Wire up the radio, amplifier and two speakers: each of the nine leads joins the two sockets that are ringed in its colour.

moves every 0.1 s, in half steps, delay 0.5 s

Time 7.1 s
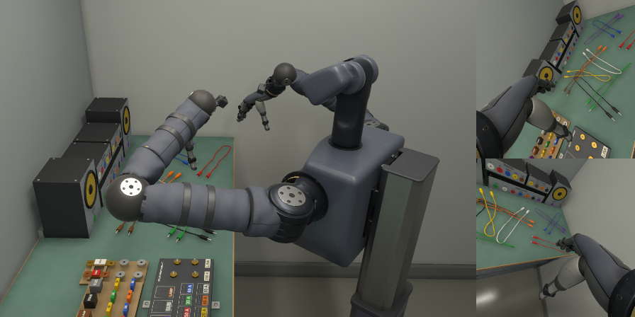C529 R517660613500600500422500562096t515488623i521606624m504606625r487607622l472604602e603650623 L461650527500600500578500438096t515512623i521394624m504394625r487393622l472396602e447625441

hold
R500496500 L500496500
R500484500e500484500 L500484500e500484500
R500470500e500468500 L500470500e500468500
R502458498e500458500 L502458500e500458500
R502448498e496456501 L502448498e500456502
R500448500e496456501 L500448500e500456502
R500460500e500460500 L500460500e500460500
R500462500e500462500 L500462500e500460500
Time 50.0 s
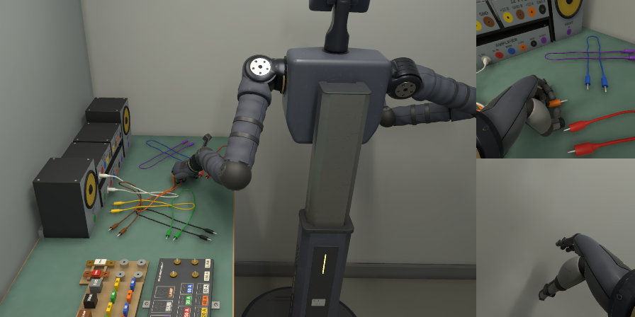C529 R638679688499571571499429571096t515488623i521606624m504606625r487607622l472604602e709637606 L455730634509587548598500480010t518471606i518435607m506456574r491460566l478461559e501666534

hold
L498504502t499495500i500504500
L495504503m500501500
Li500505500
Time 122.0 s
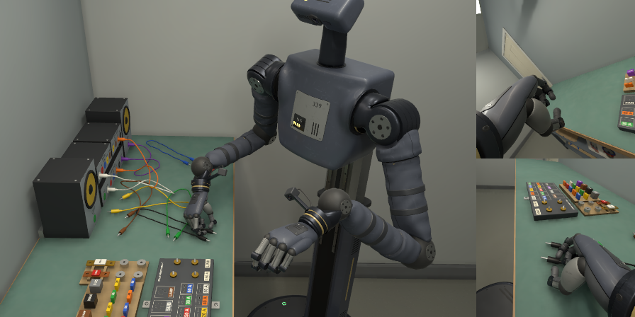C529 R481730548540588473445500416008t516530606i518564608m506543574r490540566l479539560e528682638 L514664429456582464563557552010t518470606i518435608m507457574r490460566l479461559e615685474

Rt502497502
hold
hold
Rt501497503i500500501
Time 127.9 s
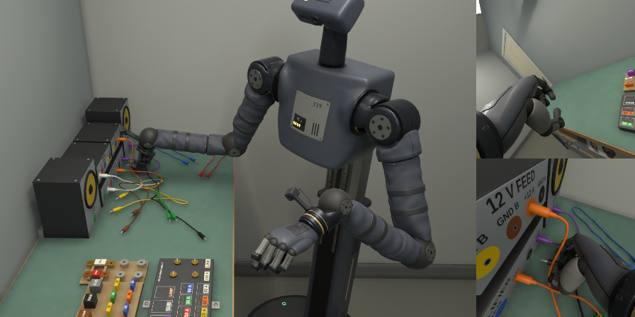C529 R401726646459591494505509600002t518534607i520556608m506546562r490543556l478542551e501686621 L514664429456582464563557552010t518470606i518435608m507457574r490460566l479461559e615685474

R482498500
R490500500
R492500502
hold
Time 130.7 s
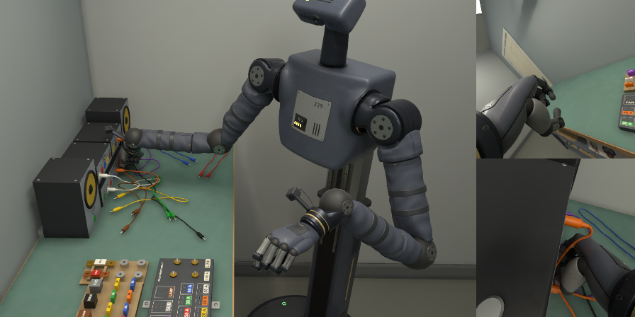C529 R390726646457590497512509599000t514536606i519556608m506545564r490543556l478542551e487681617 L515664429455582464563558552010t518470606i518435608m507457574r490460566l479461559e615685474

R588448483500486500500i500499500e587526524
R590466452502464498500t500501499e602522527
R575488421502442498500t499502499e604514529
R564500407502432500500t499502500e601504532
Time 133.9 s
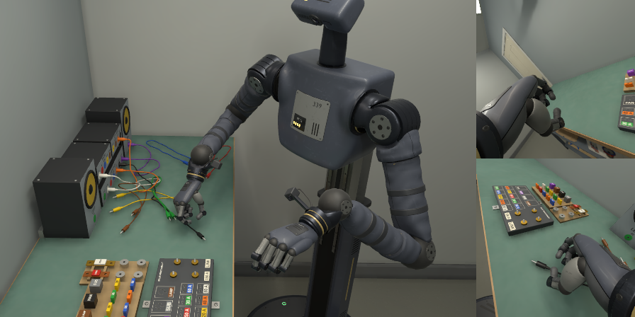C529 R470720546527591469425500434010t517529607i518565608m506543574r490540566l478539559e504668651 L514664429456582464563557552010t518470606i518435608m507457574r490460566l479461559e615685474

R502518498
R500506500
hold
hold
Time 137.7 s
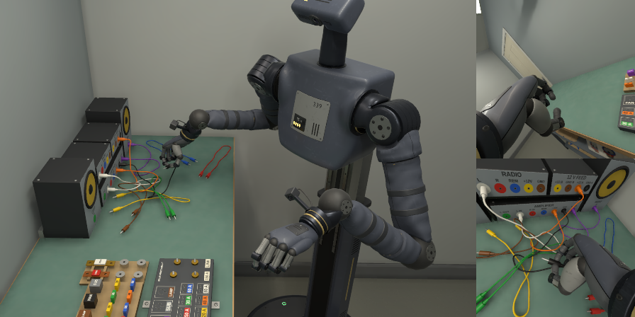C529 R439707619486592463431517570001t518534606i519556607m506545562r490543556l478542550e537673649 L514664429455582464563558552010t518470606i518435608m507457574r490460566l479461559e615685474

R440486593495552497500e416492498
R420492566498538498500e405482498
R416500538500522498500
R430502515
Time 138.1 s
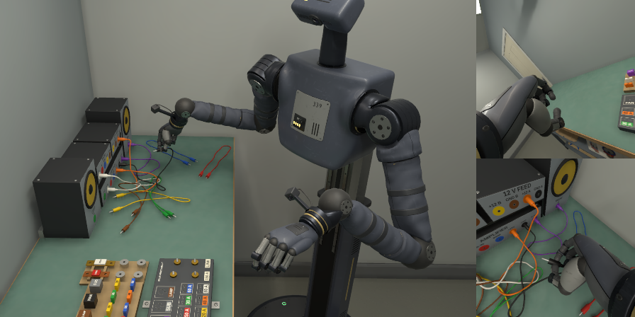C529 R428703643474592470470522593001t518534606i519556607m506545562r490543556l478542550e524675648 L514664429455582464563558552010t518470606i518435608m507457574r490460566l479461559e615685474

R455502501
R481500498
Rt503514492i503487492
R500498500500500502500t502510495i502491495m500501500
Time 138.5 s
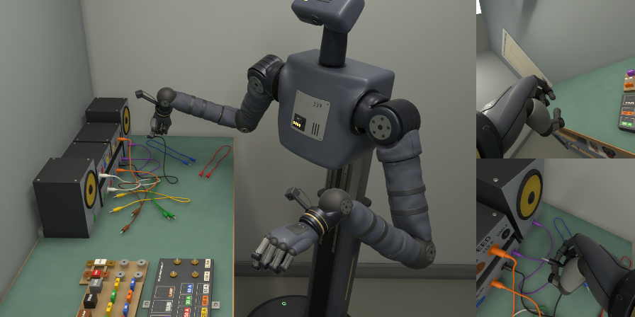C529 R416701660467591475501526596001t518534606i519556607m506545562r490543556l478542550e509673647 L515663429455582464563558552010t518470606i518435608m507457574r490460566l479461559e615685474

Rt501507497i501494497
hold
hold
R484500499t501507496
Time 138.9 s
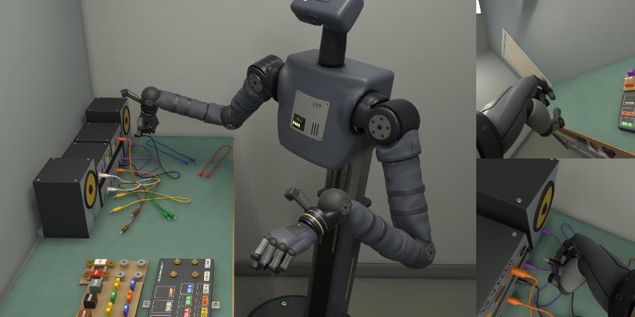C529 R405701662467592477505526596001t518534606i519556607m506545562r490543556l478542550e499670646 L514664429456582464563557552010t518470606i518435608m507457574r490460566l479461559e615685474

R465500499500498500500
R455500501
R459500501500498500500
R473498500
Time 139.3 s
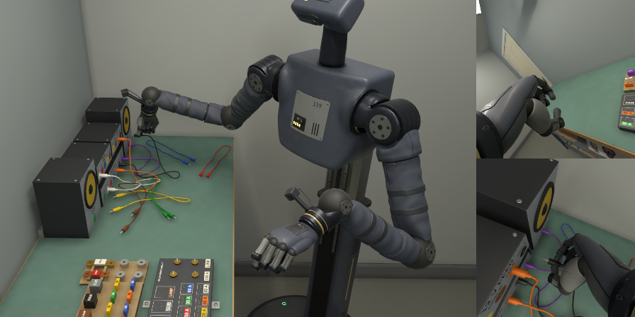C529 R405701662466591477505526596002t518534606i519556608m506546562r490543556l478542550e499670646 L514664429456582464563557552010t518470606i518435608m507457574r490460566l479461559e615685474

R485498499
R494498499
R494498501500500502500
hold
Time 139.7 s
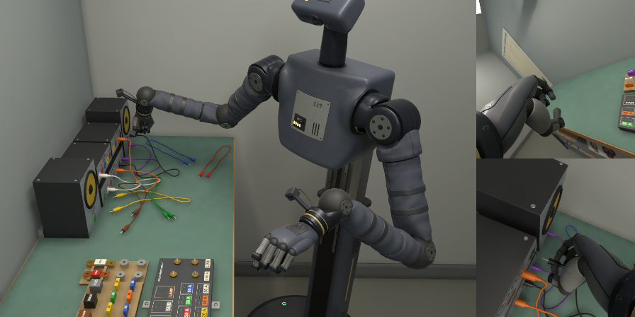C529 R398701662467591477504526596002t518534606i519556608m506546562r490543556l478542550e491667645 L514664429456582464563557552010t518470606i518435608m507457574r490460566l479461559e615685474

hold
hold
hold
R492500500t502511495i502490494m500499501l500500501
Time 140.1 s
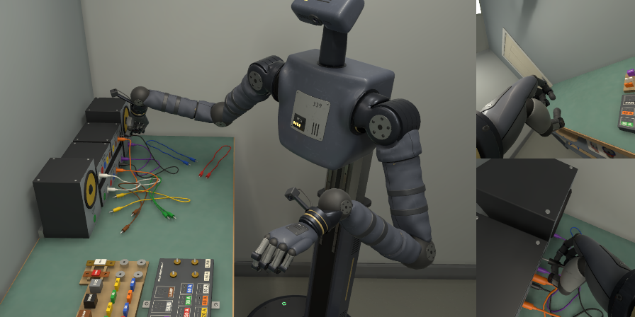C529 R395701662467591476503526596002t518534606i519556608m506546562r490543556l478542550e489666644 L515664429455582464563558552010t518470606i518435608m507457574r490460566l479461559e615685474

R484500499t502513493i503488492
R480500500t502514492i503486491
R475500499t503517490i503484490
R475500499t504520488i504482488l501500500
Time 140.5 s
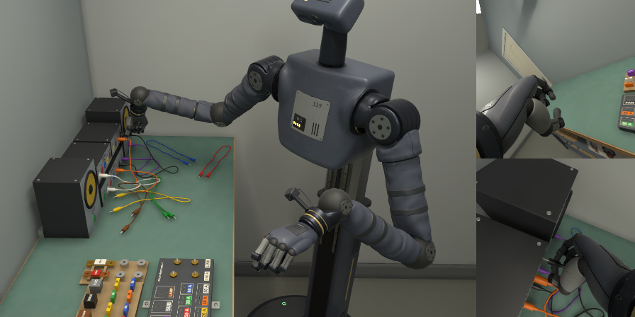C529 R394701662466591477503526597002t518534606i519556608m506546562r490543556l478542550e489667644 L514664429456582464563557552010t518470606i518435608m507457574r490460566l479461559e615685474

R473498500t506522486i505479485
R471498500t506524484i505477482m500501499
R471500500t507526482i506475480
hold
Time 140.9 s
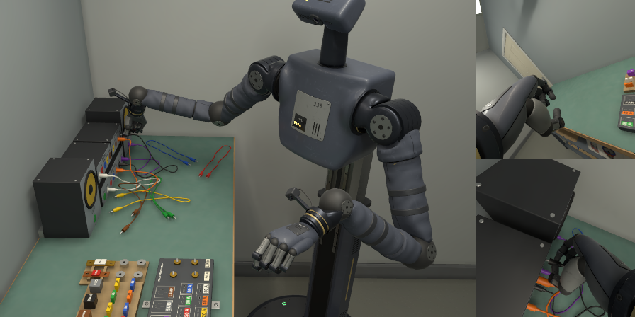C529 R392701662466591477503526597001t517535606i519556607m506545563r490543556l478542551e486665644 L515664429455582464563558552010t518470606i518435608m507457574r490460566l479461559e615685474

R480500500500498500500i506475479
R484500501
hold
hold
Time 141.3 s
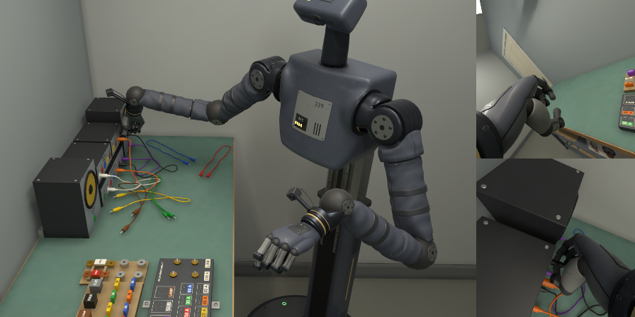C529 R390701662467591477504526596000t514536605i519556608m506545563r490543556l478542551e484664643 L515663429455582464563558552010t518470606i518435608m507457574r490460566l479461559e615685474

R494500501t506520488i505480486
R504500501t502507496i502492496e512500510
R506500499t500499500i500501500e508498510
R506496499500500498500t499498500i500502500
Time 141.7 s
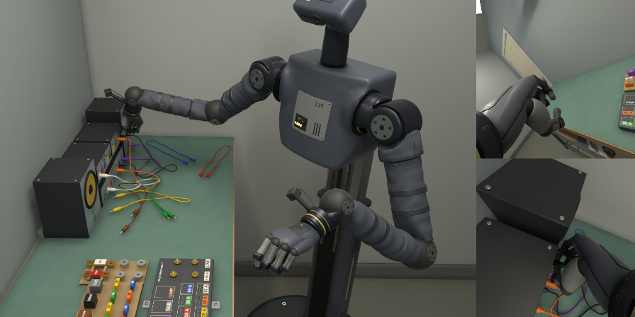C529 R389701662467591477503526597000t514536605i519556608m506546562r490543556l478542551e484664643 L515663429455582464563558552010t518470606i518435608m507457574r490460566l479461559e615685474

R515482503t499496500i499503500
R532466507t499495501i499503499
R561456509500496500500t501496500i499506499m500499505r500498504l501498502
R590456507502490502500t502498501i499504500m500499506r500499503l501497503
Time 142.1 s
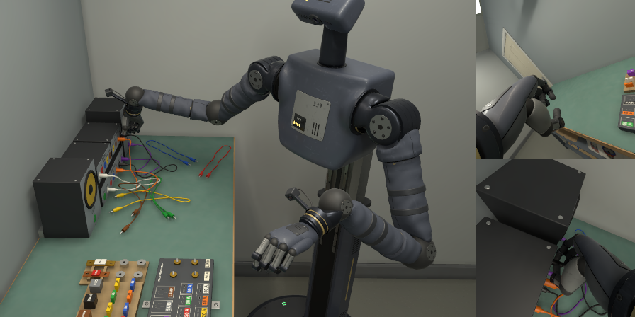C529 R390701662466591477503526597001t515535605i519558608m506546562r490543556l478542551e486664644 L514664429456582463563557552010t518470606i518435608m507457574r490460566l479461559e615684474

R607478493505476503500t503499500m500500506r500498507l501498506
R613502476509460502500m500500506r500499504l500499505
R614518467509450504500m500499505e642524513
R611524466509446506500m500499504r500500502l500500502e651512507
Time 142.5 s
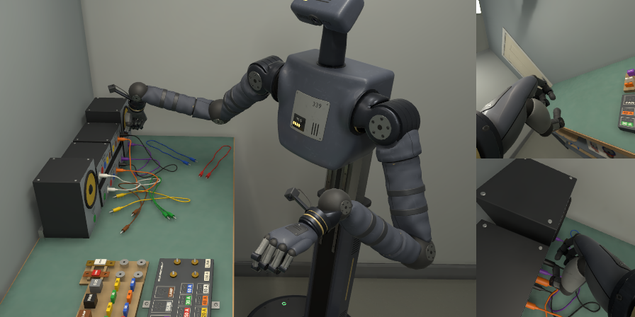C529 R397695663467591476502526597008t514530606i518562608m506545563r490542556l478541551e491665647 L514664429456582464563557552010t518470606i518435608m507457574r490460566l479461559e615685474

R611528466509446506500r500500502e654502494
R611534464508448509500r500500502l500500502e654488483
R607540465506450509500r500500502
R605546465504450509500m500500501
